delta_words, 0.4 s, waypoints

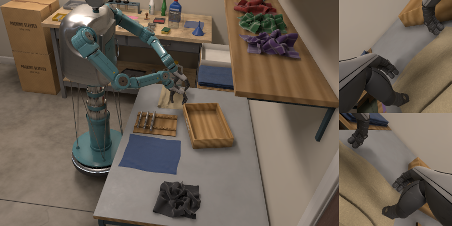R 126 1128 1653, 2 100 0, 100 -2 -6, 54, tips 15 12 125, 21 81 125, 4 81 126. L 148 1128 1822, 2 100 -1, -98 2 20, 54, tips 15 -12 124, 21 -81 126, 4 -81 126. Base. Camera 1960, 4 59 80, 100 -6 0

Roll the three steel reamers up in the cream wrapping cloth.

R right 5t500500500i500500500m500499500 L right 5 open 1t500499500i500500500m500500500 B500500500
